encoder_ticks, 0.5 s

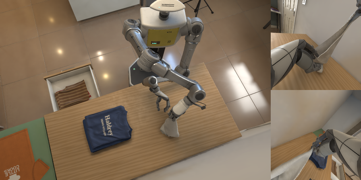R joints 119 17 -108 77 88 -99 132, 723 5 1199, 15 -23 -96, 53 -81 27, 0, tips 20 57 130, 29 60 136, 6 49 131, -11 52 132. L joints 34 -2 -58 93 -40 -111 148, 617 -29 987, 83 -16 -54, -19 -98 0, 29, tips 15 -28 134, 25 -73 135, 7 -74 135, -11 -74 132. Torso joints 772. Base. Camera 959 -260 2459, -33 3 -94, 7 100 0
3404,2241,822,2930,3044,919,3548,0,20,57,130,29,60,136,6,49,131,-11,52,132,2439,2030,1391,3111,1598,783,3730,29,15,-28,134,25,-73,135,7,-74,135,-11,-74,132,772,0,0,2048

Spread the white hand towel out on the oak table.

3390,2256,818,2966,3038,929,3574,0,21,76,119,22,41,127,6,48,131,-11,53,132,2439,2034,1374,3102,1619,772,3753,29,15,-28,134,25,-73,135,7,-74,135,-11,-74,132,772,0,0,2048
